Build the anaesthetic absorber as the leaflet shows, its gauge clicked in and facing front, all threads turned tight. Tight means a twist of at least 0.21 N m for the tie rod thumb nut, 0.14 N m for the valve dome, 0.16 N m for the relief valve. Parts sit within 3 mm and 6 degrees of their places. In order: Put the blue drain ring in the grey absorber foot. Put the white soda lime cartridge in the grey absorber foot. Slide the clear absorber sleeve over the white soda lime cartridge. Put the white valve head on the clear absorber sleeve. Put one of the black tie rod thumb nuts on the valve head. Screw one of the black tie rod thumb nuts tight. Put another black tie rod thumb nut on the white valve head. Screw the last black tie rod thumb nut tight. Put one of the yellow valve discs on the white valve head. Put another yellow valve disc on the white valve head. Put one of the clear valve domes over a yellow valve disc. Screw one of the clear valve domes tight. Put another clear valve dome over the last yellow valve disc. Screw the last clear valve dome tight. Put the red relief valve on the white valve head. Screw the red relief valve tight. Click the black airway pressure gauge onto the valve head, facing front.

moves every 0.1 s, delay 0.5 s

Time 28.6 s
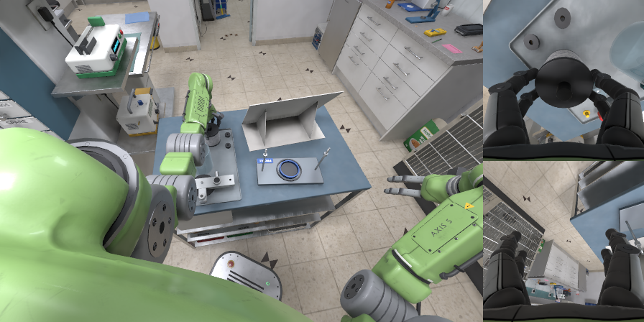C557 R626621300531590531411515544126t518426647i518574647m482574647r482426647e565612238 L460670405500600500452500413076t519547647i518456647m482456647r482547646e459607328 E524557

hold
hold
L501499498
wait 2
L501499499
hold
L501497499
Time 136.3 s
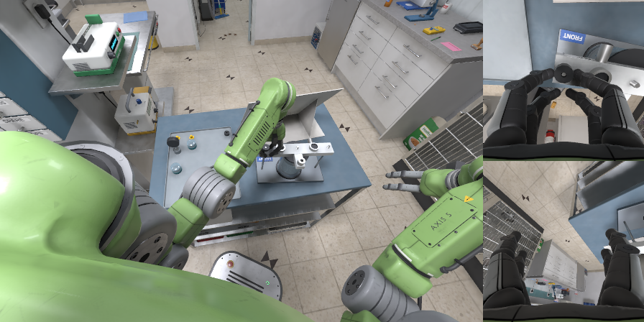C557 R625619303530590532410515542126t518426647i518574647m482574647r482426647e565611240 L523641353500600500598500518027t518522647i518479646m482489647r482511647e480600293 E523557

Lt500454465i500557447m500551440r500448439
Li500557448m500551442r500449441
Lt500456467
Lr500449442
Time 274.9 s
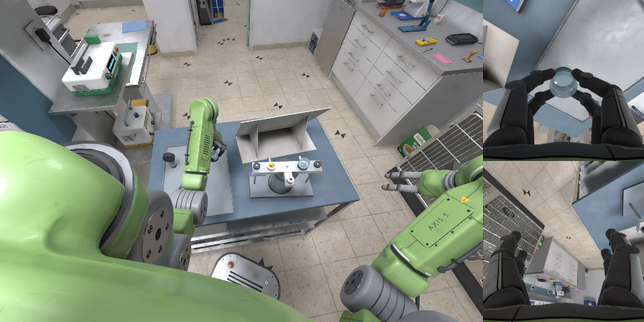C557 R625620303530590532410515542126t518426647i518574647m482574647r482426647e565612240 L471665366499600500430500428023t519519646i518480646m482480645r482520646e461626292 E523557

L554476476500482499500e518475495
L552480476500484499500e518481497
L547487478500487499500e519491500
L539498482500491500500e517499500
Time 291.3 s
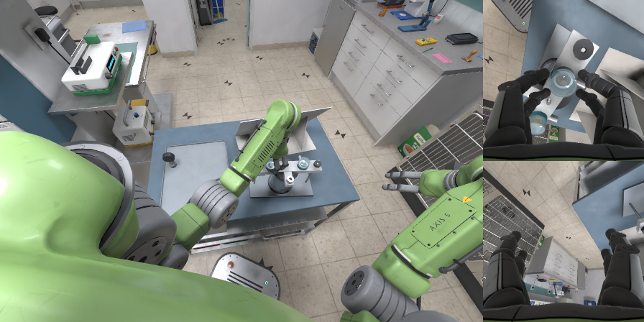C557 R625619303530590532410515542126t518426647i518574647m482574647r482426647e565611240 L529654347500600500442500582043t518529646i518470646m482470647r482530646e481613290 E523557

Lt500497501i500502501m500498501r500502501
L499499499500502500500t500497500i500503501
L499499499500515500500t500497499i500504499m500506498r500494498
L499500500500530500500t500492497i500511496m500515496r500485496
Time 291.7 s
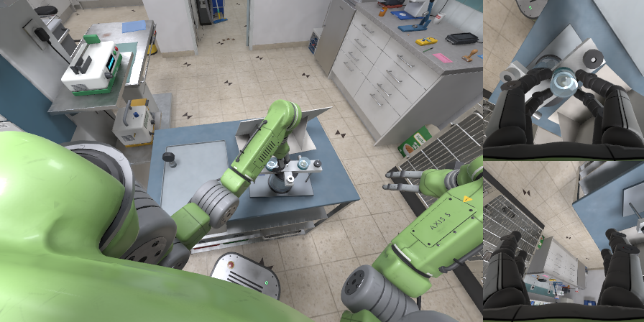C557 R625619303530590532410515542126t518426647i518574647m482574647r482426647e565611240 L529654347500600500424500565033t518525646i518476645m482477646r482524646e482614291 E523557

L499500500500537500500i500511496m500514496
L499499499500538499500t500492497i500512496m500514496r500486496
L500499499500539499500t500491497i500514495m500517494r500485495
L500499499500537500500t500489496i500516494m500518493r500482493
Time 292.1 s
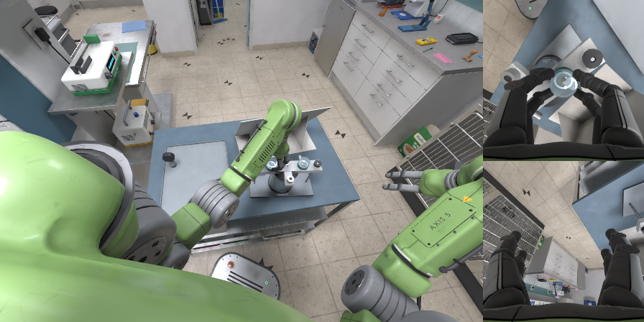C557 R625619303530590532410515542126t518426647i518574647m482574647r482426647e565611240 L529653347500600500426500567027t518521647i518478647m482476647r482525647e482614291 E523557

L499499499500530500500t500488495i500518493m500520492r500480492
L499499499500523500500t499490496i500515494m500518493r500482493
L499498499500519500500t499492497i500512496m500514495r500486495
L500498499500518500500
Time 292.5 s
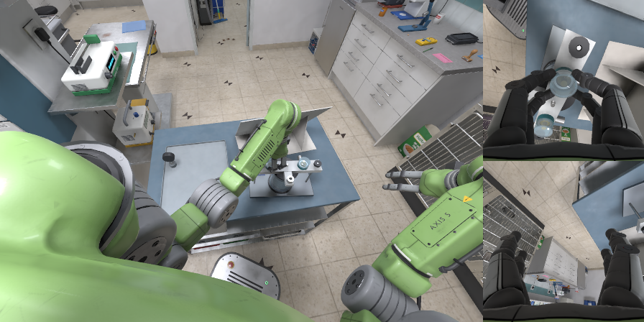C557 R625619303530590532410515542126t518426647i518574647m482574647r482426647e565611240 L529654347500600500470500595023t519519646i518481645m482480646r482521646e481611290 E523557

L500499499500519500500i500513495m500515495r500485495
L499498499501519499500t499490497i500516494m500518494r500482494
L499498499501519499500t499488496i500518493m500520493r500480493
L500499499500518500500t499487495i500519492m500521491r500479491
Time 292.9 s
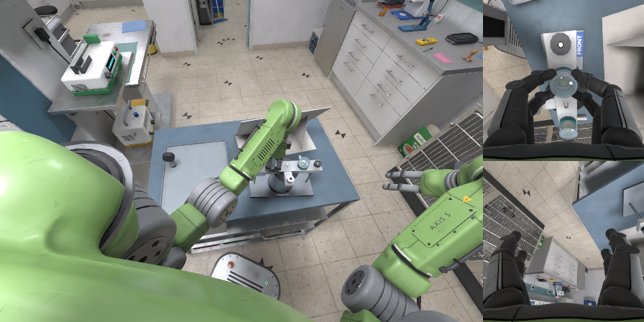C557 R625619303530590532410515542126t518426647i518574647m482574647r482426647e565611240 L529654347500600499511501599022t519519645i518481645m482480646r482521646e481609290 E523557

L500499499500518500500
L499498499500519500500t499488495
L499498499500519500500
L500498499500519500500
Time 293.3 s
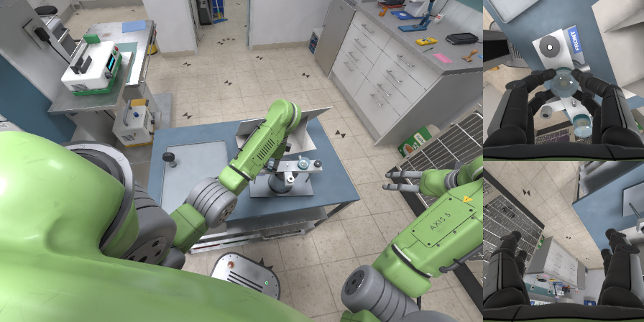C557 R625619303530590532410515542126t518426647i518574647m482574647r482426647e565611240 L529654347501600500537500593022t519519646i518481646m482481646r482521646e481608289 E523557

L499498499500520500500i501519492m501519492r501479492
L499499499500494500500
Lt497491496i501520492m501519492r501477491
Li501518493m501520492r501478492
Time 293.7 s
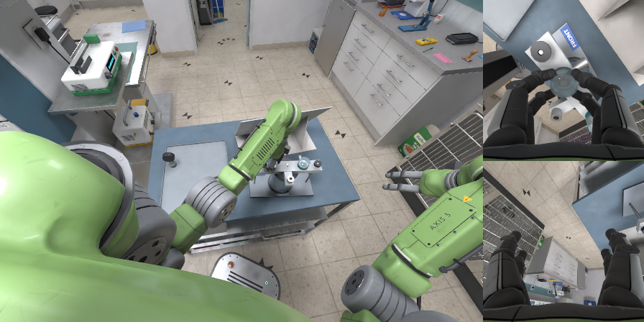C557 R625619303530590532410515542126t518426647i518574647m482574647r482426647e565611240 L529654347500600499560500580021t520518645i518481645m482481646r482520646e481607289 E523557

Lt498489496i501517494m501521492r501478492
Li501517494m501521492r501478492
Lt499494498i501510497m501512496r501488496
Lt500499500i500501500m500501500r500499500
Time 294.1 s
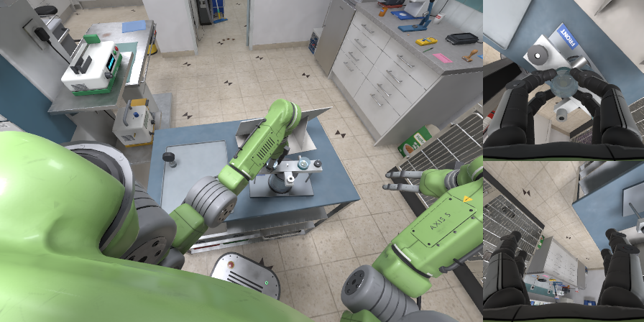C557 R625619303530590532410515542126t518426647i518574647m482574647r482426647e565611240 L529654347500600499563500578020t520517645i518482645m482481646r482521646e481606289 E523557

Lt500501500i500499500m500499500r500501500
Lt500502500i500499500m500499500r500501500
Lt499502500i500498500m500499500r500502500
Lt499503500m500498500r500502500
Lt499510500i500491500m500491500r500508500
Lt499512500i500489500m500490500r500508500
Lt499510500m500493500r500505500
Lt499503500i500496500r500502500
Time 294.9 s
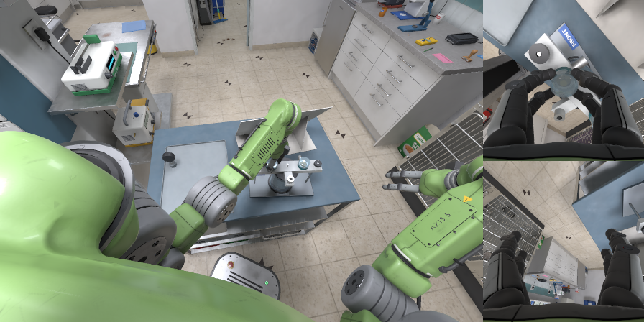C557 R625619303530590532410515542126t518426647i518574647m482574647r482426647e565611240 L529654347500600499563500578024t521520646i518480646m482478646r482523646e481606289 E523557

hold
hold
Lt500499500
Lt500499500
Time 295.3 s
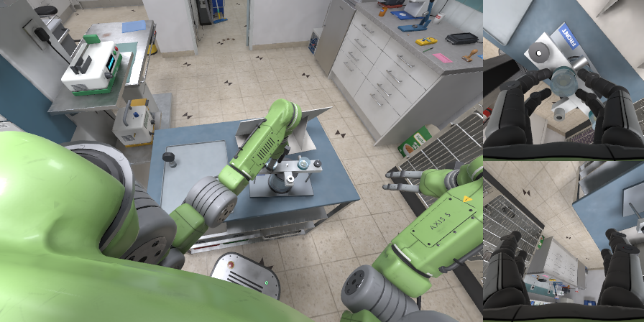C557 R625619303530590532410515542126t518426647i518574647m482574647r482426647e565611240 L529654347500600499563501578044t519530646i518471646m482470646r482530646e481606289 E523557

L498499499t500499500
Lt500500501
hold
L499499499
hold
L499498500i500500501
L496489500
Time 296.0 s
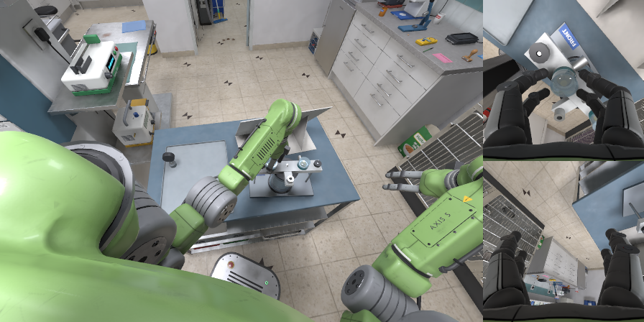C557 R625619303530590532410515542126t518426647i518574647m482574647r482426647e565611240 L529654347500600499563501578046t519531646i518469646m482469646r482531646e481606289 E523557

L491478502t500497499i500501500m500502500r500498500
L478474506500495500500i500503500e493491502
L464476511500489500500t500493498i500510498m500510498r500490498e488495502
L451484515500483500500t500498500i500503500m500502500r500498500e483499502
L443492518500478500500t500495500i500508499m500508499r500492499e481500501
L441499519500474500500t500502501i500498501m500498501r500503501e481502502
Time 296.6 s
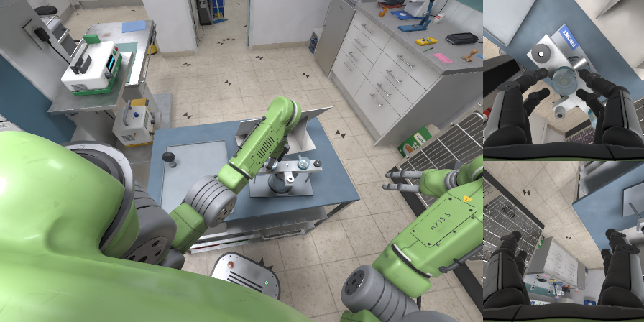C557 R625619303530590532410515542126t518426647i518574647m482574647r482426647e565611240 L528651347500600499563500578047t519531647i518469647m482469646r482531646e480605289 E523557

L441502519500471501500e483504503
L441506519499469501500m500496501
L441508519500467501500
L442509519500466501500
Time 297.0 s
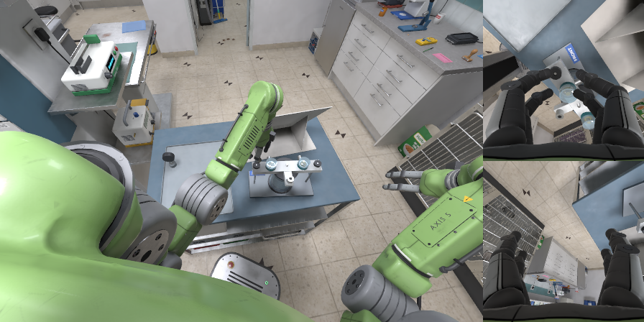C557 R625619303530590532410515542126t518426647i518574647m482574647r482426647e565611240 L512642353501600500548500588036t519526646i518474646m482475646r482525646e475603290 E523557

L442511518500464501500e485506509
L442511518500463501500
L443513518500463501500
L443514518501463501500
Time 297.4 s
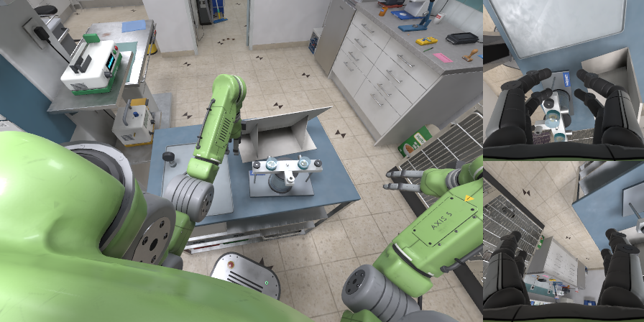C557 R625618303530590532410515542126t518426647i518574647m482574647r482426647e565611240 L488643361501600499507501600038t519528646i518473647m482473646r482527646e468604291 E523557

L444515518501463501500
L444516518501464501500
L444518518500465501500
L445520517500466501500
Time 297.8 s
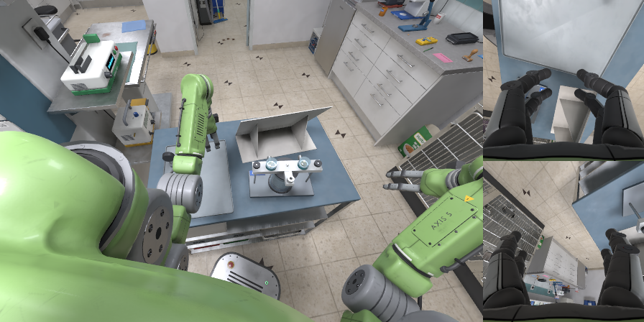C557 R625619303530590532410515542126t518426647i518574647m482574647r482426647e565611240 L464648369501600499456501590039t519528646i518473647m482473647r482527646e461607295 E523557

Re500499501 L447523517501468501500e478504519
L449526517501470501500
L451530516501472501500
L458533514501476501500
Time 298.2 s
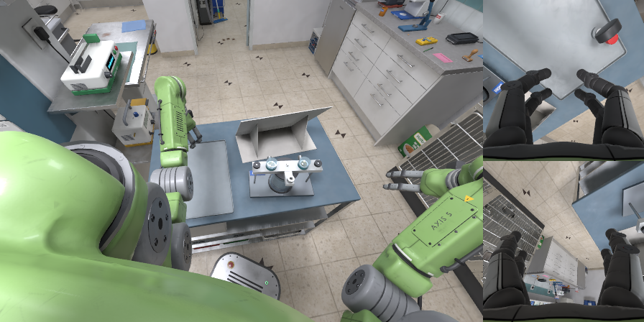C557 R625619303530590532410515542126t518426647i518574647m482574647r482426647e565611240 L440655377501600499416501555039t519528646i518473647m482473647r482527646e453612303 E523557

L466536511502481501500
L477533508502486501500
L487529504501490501500
L495522501501495501500
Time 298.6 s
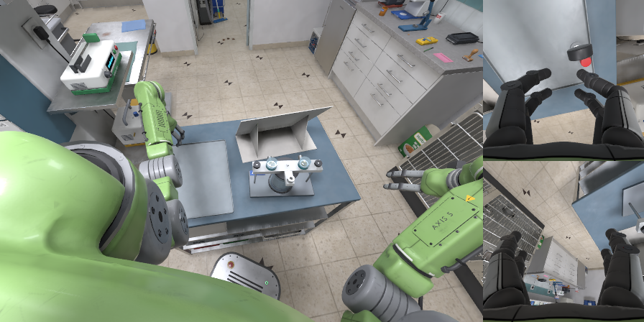C557 R625618303530590532410515542126t518426647i518574647m482574647r482426647e565611240 L418665384501600499401501512039t519528646i518473647m482473647r482527646e443613311 E523557

L499515500
L501507499
hold
hold
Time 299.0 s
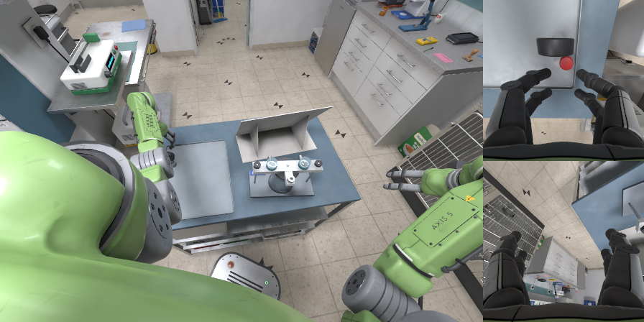C557 R625618303530590532410515542126t518426647i518574647m482574647r482426647e566611240 L405679389501600499401501486039t519528646i518473647m482473647r482527646e435613317 E523557

hold
hold
hold
L502499499
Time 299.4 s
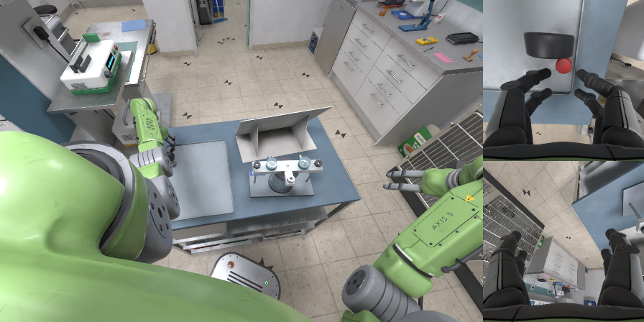C557 R625618303530590532410515542126t518426647i518574647m482574647r482426647e565611240 L404685389501600500401500483039t519528646i518473647m482473647r482527646e434614319 E523557

hold
hold
L501498498
hold
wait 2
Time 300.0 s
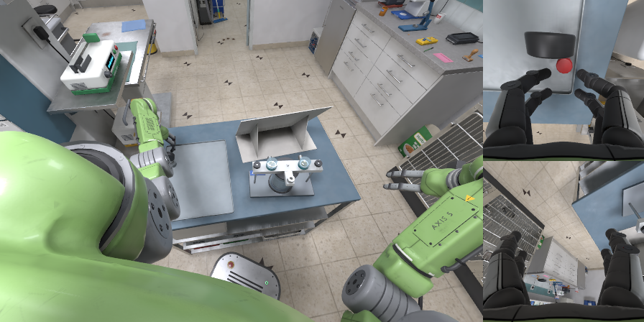C557 R625618303530590532410515542126t518426647i518574647m482574647r482426647e565611240 L404685389500600500401500483039t519528646i518473647m482473647r482527646e434614318 E523557

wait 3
L500506498
L499514497
L499516497
L499514498
L500512498
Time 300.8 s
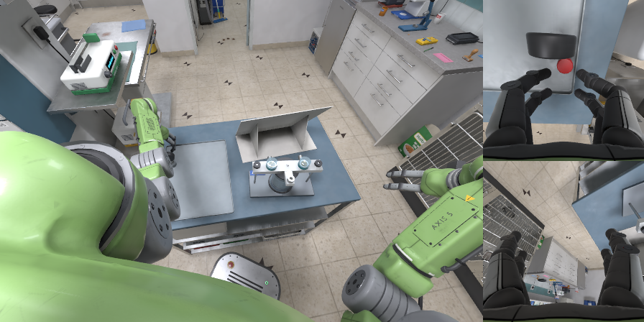C557 R625618303530590532410515542126t518426647i518574647m482574647r482426647e565611240 L404685389500600500401500483039t519528646i518473647m482473647r482527646e434614318 E523557

L501509499
L501505499
L501504498
hold
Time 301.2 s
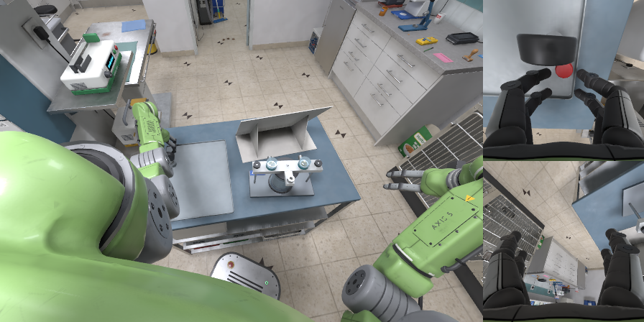C557 R625618303530590532410515542126t518426647i518574647m482574647r482426647e565611240 L404690389500600500401500483039t519528646i518473647m482473647r482527646e434615319 E523557

hold
hold
Lt500496500i500505500m500505500r500496500
hold
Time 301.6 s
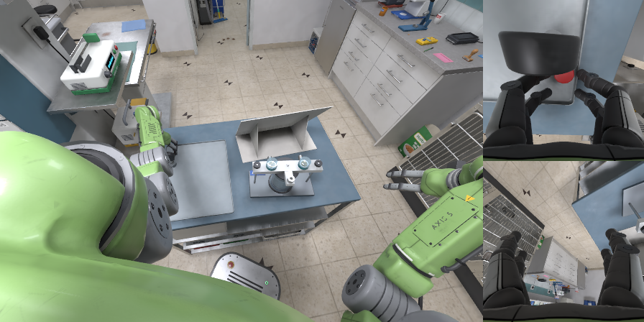C557 R625618303530590532410515542126t518426647i518574647m482574647r482426647e565611240 L404694389500600500401500483039t519528646i518473647m482473647r482527646e434615319 E523557

Lt500496500i500505500m500505500r500496500
Lt500496500i500505500m500505500r500496500
Lt500496500r500496500
Lt500498499i500504498m500503499r500497499
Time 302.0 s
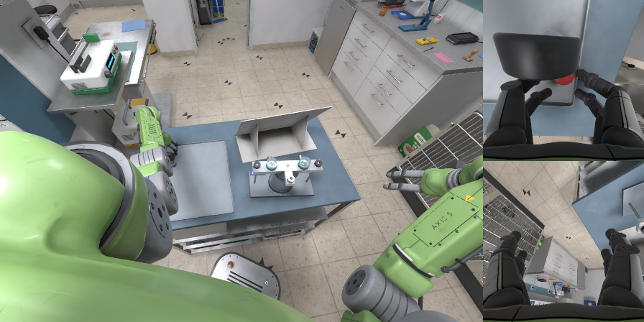C557 R625618303530590532410515542126t518426647i518574647m482574647r482426647e565611240 L404695389500600500401500483039t519528646i518473647m482473647r482527646e434615319 E523557

Lt500492497i500514495m500511496r500489496
Lt500486495i500523491m500520492r500481493
Lt500483494i500524490m500520491r500480492
Lt500482494i500525490m500515494r500485494
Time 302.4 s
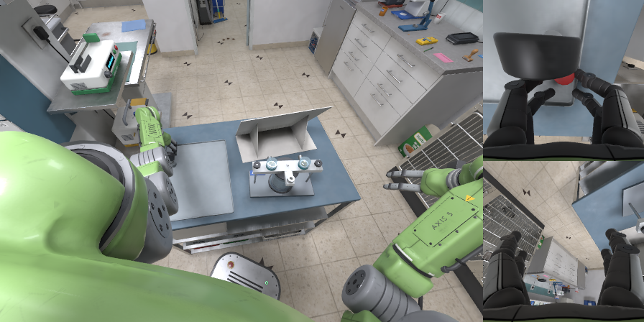C557 R625618303530590532410515542126t518426647i518574647m482574647r482426647e565611240 L404695389500600500401500483029t519523646i518478647m482479647r482522646e434615319 E523557

Lt500481493
Lm500509497
Lr500491496
L501491499t500483494i500524491m500507497r500492497
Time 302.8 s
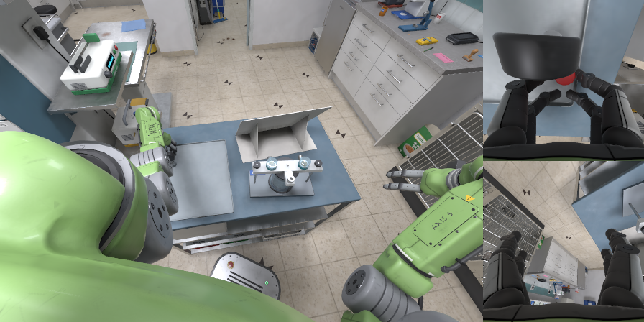C557 R625618303530590532410515542126t518426647i518574647m482574647r482426647e565611240 L404695388500600500401500483026t519522646i518481646m482493641r482509642e434615319 E523557

L501479499t500484494i500523491m500506497r500494497
L503465498t500486495i500521492m500504498r500495498
L506453497500499500500t500487496i500520493m500502499r500497499
L513445496t500488496i500518493r500498499
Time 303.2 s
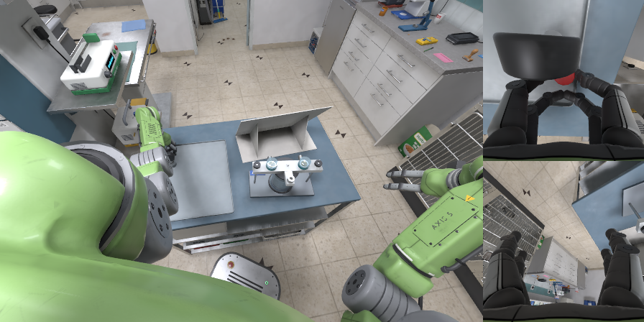C557 R625618303530590532410515542126t518426647i518574647m482574647r482426647e565611240 L404695389500600500401500483025t519521646i518480646m482495641r482507641e434615319 E523557

L521443494i500518494m500501499
L529445492t500489497i500516495r500499500
L537449491499499500500m500501500r500499500
L543454489m500501500
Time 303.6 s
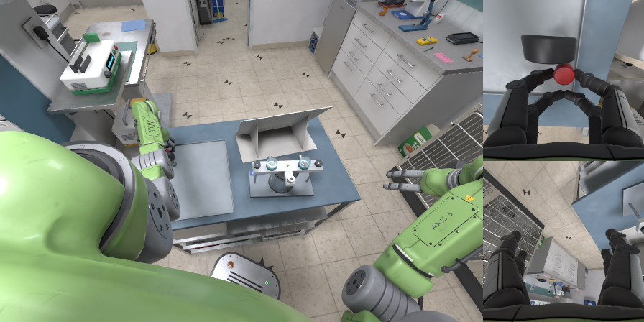C557 R625618303530590532410515542126t518426647i518574647m482574647r482426647e566611240 L405685388500600500401500483026t519521646i518480646m482495642r482507642e435615317 E523557

L548460488499499499500t500490496i500515495m500499500r500500499
L552465487499499499500t500492497i500512496m500497501r500503501
L555470486t500493498i500510497m500495502r500505502
L557474486499499500500t500492497i500511496m500498501r500503501
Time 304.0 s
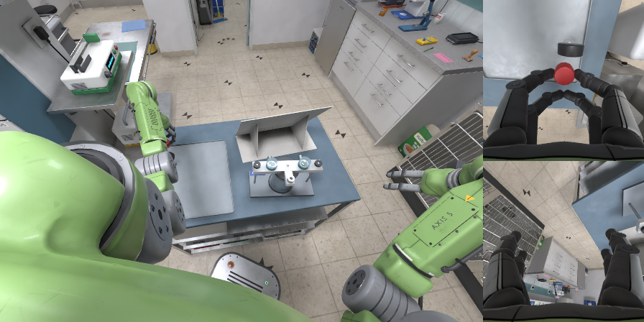C557 R625618303530590532410515542126t518426647i518574647m482574647r482426647e565611240 L414662386500600501402500482026t519522647i518480647m482494642r482508642e439614314 E523557

L559478485t500488496i500517494m500504498r500496498
L560481485499499499500t500487495i500518493m500507497r500493497
L560484485499499499500t500485495i500520493m500508497r500492497
L560486485499499499500t500486495m500505498
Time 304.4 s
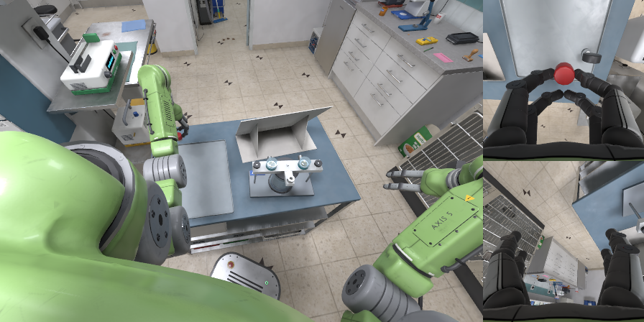C557 R625618303530590532410515542126t518426647i518574647m482574647r482426647e565611240 L434646382500600501402500481027t519522647i518480647m482492642r482509643e447610310 E523557

Re501501501 L560488485499499499500i500519493m500503499r500496499e521478488
L561490485t500488496i500517494m500501500r500499500
L561491485500499500500t500490497i500515495m500499500r500501500
L561493484500499500500t500491498i500514496m500498501r500502501
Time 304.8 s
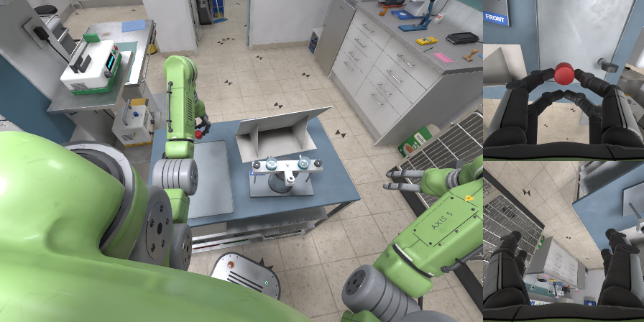C557 R625618303530590532410515542126t518426647i518574647m482574647r482426647e565611240 L458638376500600501402500479026t519522646i518480647m482494642r482508642e457604305 E523557

L561492485500499499500t500492497i500512496m500497501r500503501
L560495485t500492497
L560497485500499499500t500493498i500510497m500496501r500503501
L560501485t500492497i500512496m500499500r500501500
